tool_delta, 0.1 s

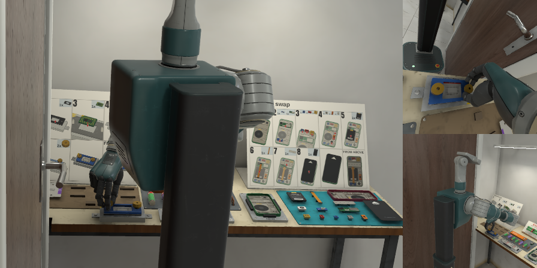R -194 727 1655, -2 100 -4, -33 -4 -94, 24, tips 16 26 124, 25 68 125, 6 64 123, -11 43 56, -22 42 51. Base. Camera 768, 3 29 96, 100 -9 0

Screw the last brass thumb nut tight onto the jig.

R499499500500503444501t500500500i500500500m500501501r500500500l501499500 B500500500
